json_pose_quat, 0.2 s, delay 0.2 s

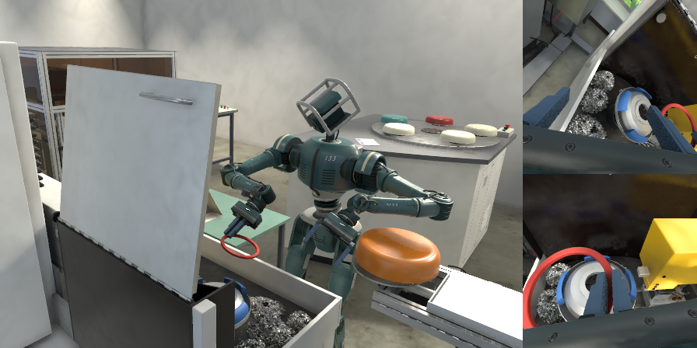R 628 -41 1090, 86 -10 -50, 3 -97 25, 9. L 546 293 1112, 79 -15 -59, 16 -88 44, 110. Base. Camera 1556 847 1747, -74 -60 -32, -64 77 3
{"right": {"position": [0.628, -0.041, 1.090], "rotation": [0.102, 0.863, 0.074, 0.489], "gripper": 0.009}, "left": {"position": [0.546, 0.293, 1.112], "rotation": [0.168, 0.874, 0.173, 0.421], "gripper": 0.110}, "base": [0.000, 0.000, 0.000]}

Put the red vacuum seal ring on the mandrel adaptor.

{"right": {"position": [0.674, -0.025, 1.009], "rotation": [0.045, 0.884, 0.078, 0.459], "gripper": 0.000}}
